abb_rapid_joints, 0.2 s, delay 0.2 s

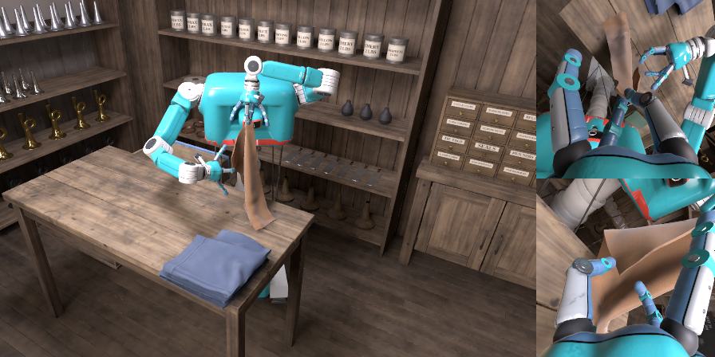R joints 51 32 -38 74 126 -103 -13, 391 -103 991, -68 66 -32, 58 75 30, 40, tips 0 -27 123, 96 0 109, 0 27 123, -97 0 108. L joints 112 31 -62 99 -74 96 71, 358 -15 1189, 16 -7 -98, 90 -40 18, 0, tips 0 5 125, 75 0 122, 0 -3 127, -75 0 122. Torso joints 463. Base. Camera 1809 -88 1774, -86 9 -50, 9 100 3
T_ROB_R: MoveAbsJ [51.0,32.0,-38.0,74.3,126.4,-102.5,-13.4], vmax, fine, tool0;
T_ROB_R: g_MoveTo 40.3;
T_ROB_R: Set_thumb [0.0,-27.0,123.2];
T_ROB_R: Set_index [96.1,0.0,108.6];
T_ROB_R: Set_middle [0.0,26.8,123.1];
T_ROB_R: Set_ring [-96.6,0.0,108.2];
T_ROB_L: MoveAbsJ [111.9,30.9,-62.3,98.6,-73.9,96.4,70.9], vmax, fine, tool0;
T_ROB_L: g_MoveTo 0.0;
T_ROB_L: Set_thumb [0.0,5.4,124.6];
T_ROB_L: Set_index [75.4,0.0,121.8];
T_ROB_L: Set_middle [0.0,-3.2,126.7];
T_ROB_L: Set_ring [-74.7,0.0,121.7];
Set_torso [462.7];
Set_base [0.0,0.0,0.0];

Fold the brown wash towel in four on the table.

T_ROB_R: MoveAbsJ [48.5,31.8,-38.4,78.9,125.3,-99.7,-11.9], vmax, fine, tool0;
T_ROB_R: g_MoveTo 39.9;
T_ROB_R: Set_thumb [0.0,-26.4,123.1];
T_ROB_R: Set_index [96.7,0.0,107.8];
T_ROB_R: Set_middle [0.0,26.5,123.0];
T_ROB_R: Set_ring [-96.6,0.0,108.3];
T_ROB_L: MoveAbsJ [111.9,30.9,-62.3,98.6,-73.9,96.5,70.9], vmax, fine, tool0;
T_ROB_L: Set_thumb [0.0,-24.2,100.5];
T_ROB_L: Set_index [75.5,0.0,121.7];
T_ROB_L: Set_middle [0.0,40.8,87.6];
T_ROB_L: Set_ring [-74.7,0.0,121.6];
